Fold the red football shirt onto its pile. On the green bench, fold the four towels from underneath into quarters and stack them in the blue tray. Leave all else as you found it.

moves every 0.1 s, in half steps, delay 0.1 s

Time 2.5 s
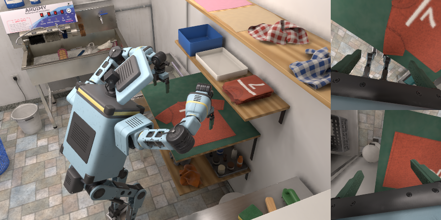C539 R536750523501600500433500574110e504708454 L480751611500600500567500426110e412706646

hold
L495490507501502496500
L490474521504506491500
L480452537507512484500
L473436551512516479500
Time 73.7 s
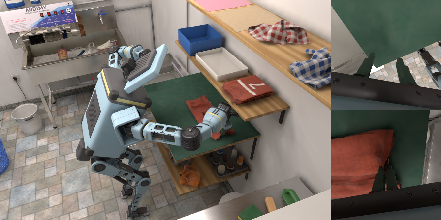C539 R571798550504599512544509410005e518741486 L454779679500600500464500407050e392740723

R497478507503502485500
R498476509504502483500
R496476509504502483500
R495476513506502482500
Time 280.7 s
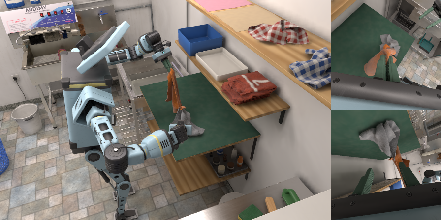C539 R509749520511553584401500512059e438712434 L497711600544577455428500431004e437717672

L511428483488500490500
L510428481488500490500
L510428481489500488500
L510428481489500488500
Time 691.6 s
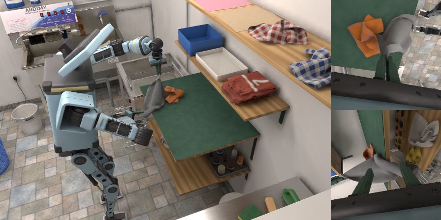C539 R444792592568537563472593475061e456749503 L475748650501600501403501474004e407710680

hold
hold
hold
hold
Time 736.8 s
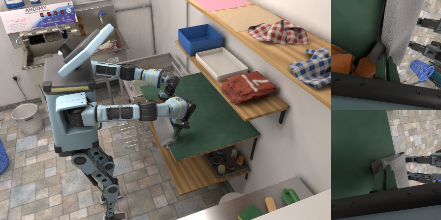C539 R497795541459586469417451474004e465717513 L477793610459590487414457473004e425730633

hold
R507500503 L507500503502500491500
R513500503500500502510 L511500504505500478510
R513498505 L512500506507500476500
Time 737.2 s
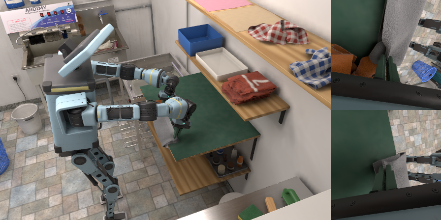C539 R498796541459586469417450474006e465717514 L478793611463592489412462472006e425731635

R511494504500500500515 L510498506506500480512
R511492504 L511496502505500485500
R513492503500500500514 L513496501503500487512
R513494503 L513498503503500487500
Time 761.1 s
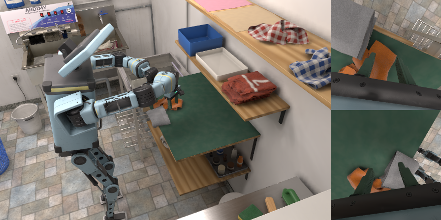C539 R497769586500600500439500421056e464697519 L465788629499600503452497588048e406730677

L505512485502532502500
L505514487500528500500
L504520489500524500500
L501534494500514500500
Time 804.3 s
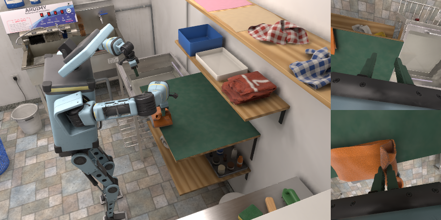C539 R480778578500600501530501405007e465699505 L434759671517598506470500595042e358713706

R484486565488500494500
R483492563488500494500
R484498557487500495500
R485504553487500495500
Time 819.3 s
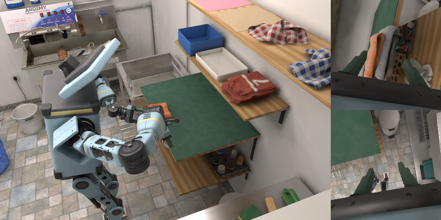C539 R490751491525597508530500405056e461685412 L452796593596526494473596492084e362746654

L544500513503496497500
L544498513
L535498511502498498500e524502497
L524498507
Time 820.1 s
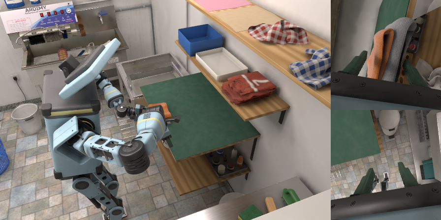C539 R490751491525597508530500405056e461685412 L465796597597523499477597493084e370748652

L500504500500500502486
L498506500499500504473
L498506500498500509500
L500506500496500511484
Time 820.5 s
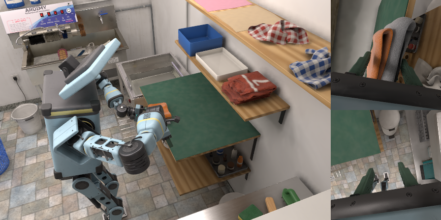C539 R490751491525597508530500405056e461685412 L465796597597524499476597492061e370748652

L500504498495500513500
L500502498494500518490
L498502500496502517500
L498502498497502513500
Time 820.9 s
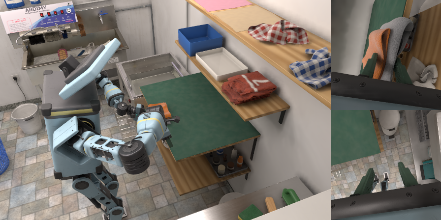C539 R490751491525597508530500405056e461685412 L465797597594534498466593489036e371746653

L498502498497500507500
hold
hold
L500500500500500502497
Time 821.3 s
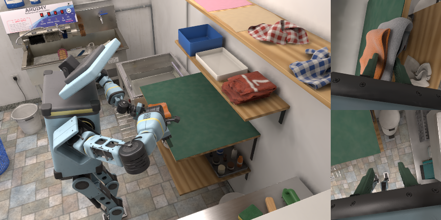C539 R490751491525597508530500405056e461685412 L465797597592539497460591487036e371744654

L500500500500500502497
L500500500500500500497
L498502500500500500497
L498500498500500500497
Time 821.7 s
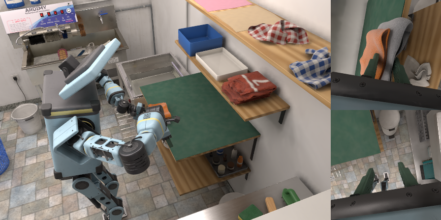C539 R490751491525597508530500405056e461685412 L465797597592540497460591488033e371744654

L498500498500500500497
hold
L500502500498500500497
hold
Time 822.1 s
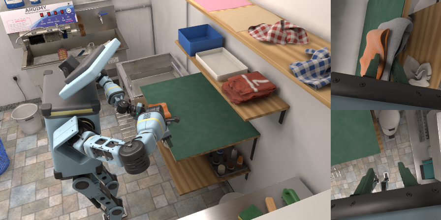C539 R490751491525597508530500405056e461685412 L465797597592540497460591488029e371744654

L498500500500500502497
hold
L500502500500500500497
hold
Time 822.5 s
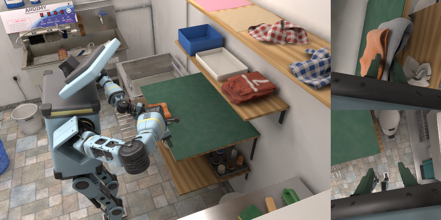C539 R490751491525597508530500405056e461685412 L465797597592540497460591487026e371744654

L498502498500500500497
hold
L498502498500500502497
L498502500500500502497
L498502500498502500497
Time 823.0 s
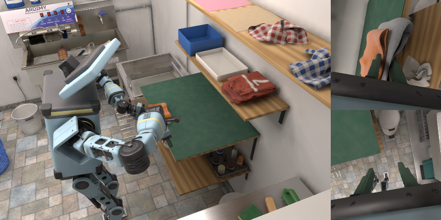C539 R490751491525597508530500405056e461685412 L465797597592540497460591487024e371744654

L498502500498502500497
L498502498500500502497
hold
L498502500500500500497
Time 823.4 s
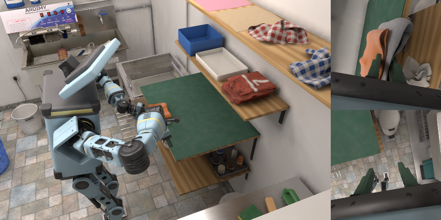C539 R490751491525597508530500405056e461685412 L465797597592540496460591487023e371744654

L498502500500500500497
L498502498500500500497
hold
L498502500500500502497
L498502500498500502497
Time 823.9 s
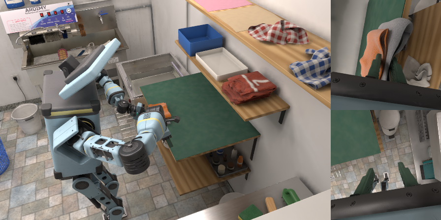C539 R490751491525597508530500405056e461685412 L465797597592539497461591488023e371744654

L498502498498500502497
L498502498500500500497
L498502500500500500497
L498504500500500500497
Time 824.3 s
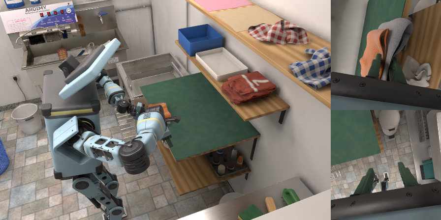C539 R490751491525597508530500405056e461685412 L465797597592540497460591487023e371744654

hold
L498502498500500502497
hold
L498502498500500502497
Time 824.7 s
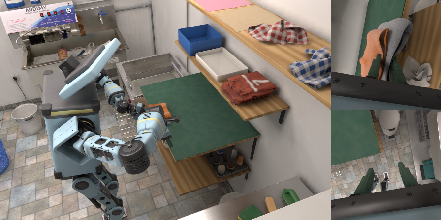C539 R490751491525597508530500405056e461685412 L465797597592539497460591487023e371744654

L498502500500500500497
hold
L498504498498500500497
L498504498498500502497
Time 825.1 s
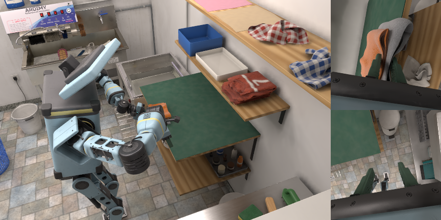C539 R490751491525597508530500405056e461685412 L465797597592539497461591488023e371744654

L498502500500500502500
L498502500
hold
L498502498500500500497
hold
L498504498500500502497
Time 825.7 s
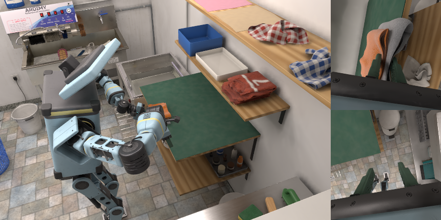C539 R490751491525597508530500405056e461685412 L465797597592539497461591487023e371744654

L498504498500500502497
hold
hold
L498502500
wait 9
L498502498498500500497
L498502498498500500497
L498504500500500502497
hold
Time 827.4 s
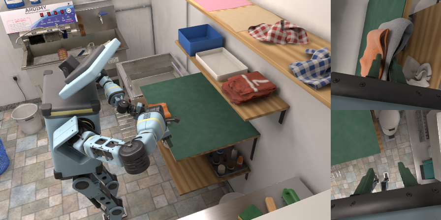C539 R490751491525597508530500405056e461685412 L465797597592539497460591487023e371745654

hold
L498502498
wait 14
L498496500501502496500
L500488500503500493500
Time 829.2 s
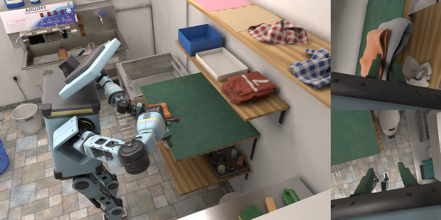C539 R490751491525597508530500405056e461685412 L465797597592539497461591488022e371744654

L500480500504500489497
L502470502505500485497
L507464505505500485497e498494502
L511462504503500485497e503490503
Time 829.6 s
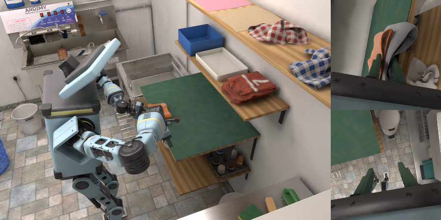C539 R490751491525597508530500405056e461685412 L465792597595531498469594490021e370745654

L512462506503500487497
L512462506504500489497
L514460507505500487497
L516460507505500487497
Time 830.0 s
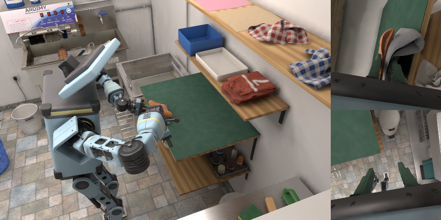C539 R490751491525597508530500405056e461685412 L468784598597523498477597493021e370743655

L516462507504500489497
L518462506502500491497
L518462506501500494497
L518464506501500496497
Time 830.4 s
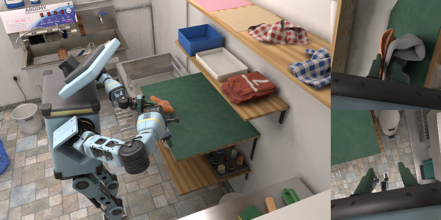C539 R490751491525597508530500405056e461685412 L472775600599516499484598495021e370741655

L518464506501500496497
L518464508501500496497
L518464508502500498497
L518466506502500498497
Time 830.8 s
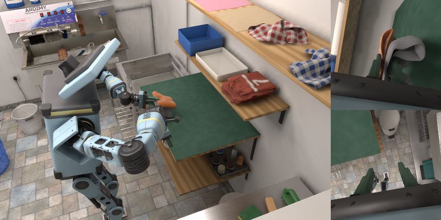C539 R490751491525597508530500405056e461685412 L476768601599515499485599495021e371738656

L515472505501500496497
L511480504502500498497e509488502
L505490503502500498497
L500496502502500498497
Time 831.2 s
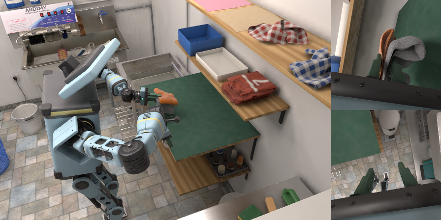C539 R490751491525597508530500405056e461685412 L479762602599514499486599496021e373736657

L500502500500500500497
hold
hold
L500500500502500498497
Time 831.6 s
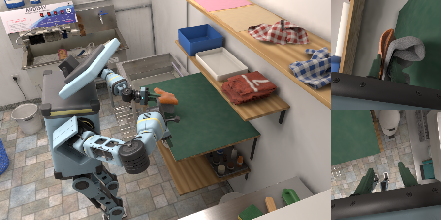C539 R490751491525597508530500405056e461685412 L479762602599514499486599496021e373735657

hold
hold
L500498500500500498497
hold
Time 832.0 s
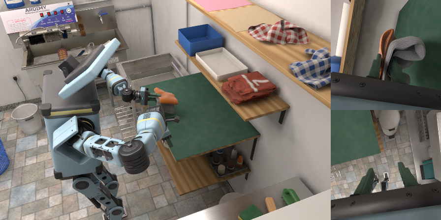C539 R490751491525597508530500405056e461685412 L479762602599513499487599496021e373735657

hold
L500500500500500500497
hold
hold
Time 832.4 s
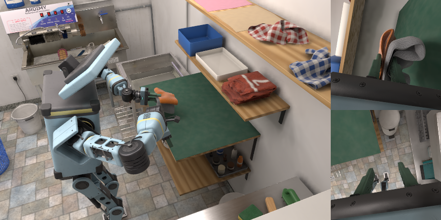C539 R490751491525597508530500405056e461685412 L479762602599514499486599495021e373735657

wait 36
L502496502499500504500
L507494503498500509500
L511492504495500515500
L513490503493500522500
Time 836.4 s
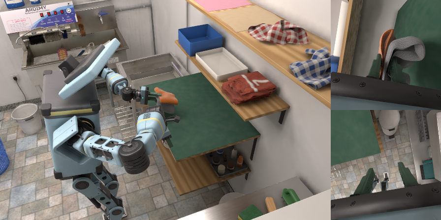C539 R490751491525597508530500405056e461685412 L479762603598517499483598495021e374734657

L513488503492500526500
L513490503492500526500
L513490503492500526500
L511490504494500526500
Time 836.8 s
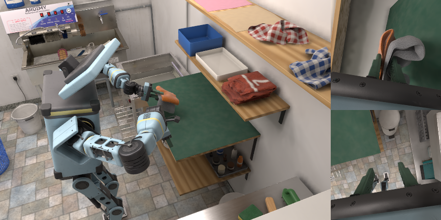C539 R490751491525597508530500405056e461685412 L482760603594534497466593489021e377728658

L511488504492500526500
L511490504492502526500
L511492504492502526500
L511492502492500528500
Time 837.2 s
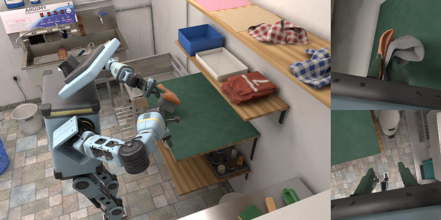C539 R490751491525597508530500405056e461685412 L485757604586551495449584484021e381720659

L509494502492500528500
L509494502492500526500
L509494502492500526497e525468494
L507494503492500526497
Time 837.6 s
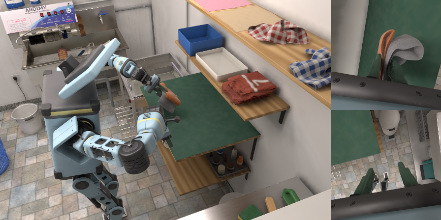C539 R490751491525597508530500405056e461685412 L487756605574566491434572479021e386714658

L507494503492500526497
L507492503492500528497
L509492502492500528497
L509492502492500526497
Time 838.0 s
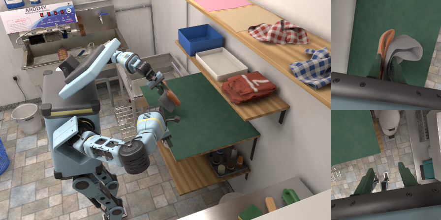C539 R490751491525597508530500405056e461685412 L489754606560579487421556475021e392709656

L507492503492500526497
L507492503492500526497
L506494501493500522497
L504494501495500515497
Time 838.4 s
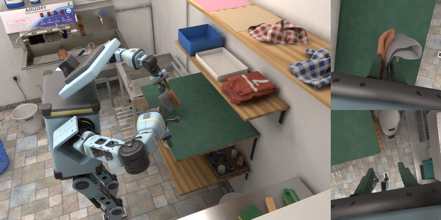C539 R490751491525597508530500405056e461685412 L491752606544588482412538472021e399706653

L500496500498500509497
L500498500498498502497
L500500500500498500497
L500502500500500500497
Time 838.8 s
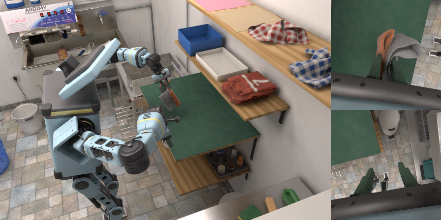C539 R490751491525597508530500405056e461685412 L491751606538590480410531471021e402706651

L498500500500500502497
L498500500498500502497
L500500500498500500497
L500500502500500500497
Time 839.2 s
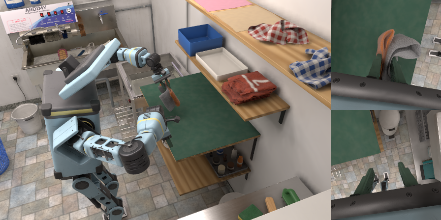C539 R490751491525597508530500405056e461685412 L491751606538590480409531471021e401706651

L500500500500500500497
L500500500500500502497
L500500500500500502497
L500498500500500500497
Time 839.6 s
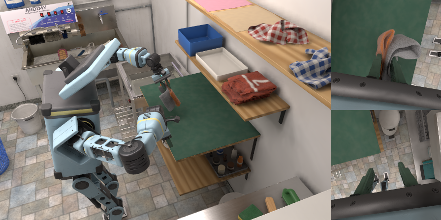C539 R490751491525597508530500405056e461685412 L491752606538590480410532471021e401706651

L500500500500500500497
L498500500498500502497
hold
L500500500500500500497
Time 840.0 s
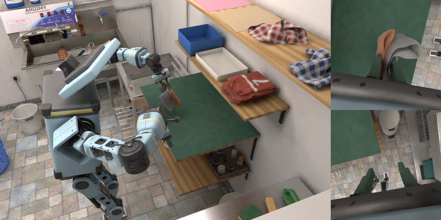C539 R490751491525597508530500405056e461685412 L491752606538590480409531471021e401706651

L500500500
hold
L500500500498500502497
hold
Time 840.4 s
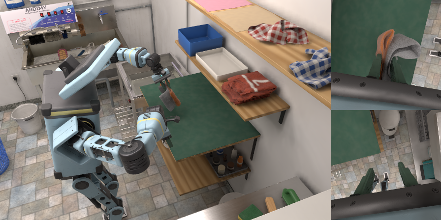C539 R490751491525597508530500405056e461685412 L491752606538590480410532472021e401706651

hold
L500498498500500500497
L500498498500500500497
hold
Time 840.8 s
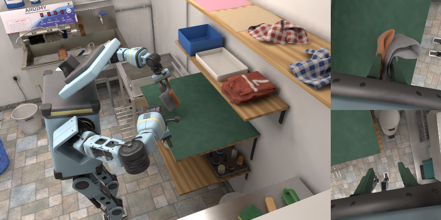C539 R490751491525597508530500405056e461685412 L491752606538590479409531471021e401706651

hold
hold
hold
L498500500
